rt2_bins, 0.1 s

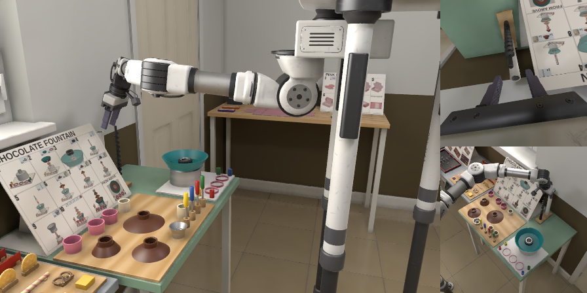R 928 -199 254, 39 2 -92, -4 100 1, 49. Base. Camera 176 947 562, 26 -92 -29, -96 -27 0

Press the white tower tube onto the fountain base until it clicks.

0 132 128 126 127 127 130 141 128 128 128
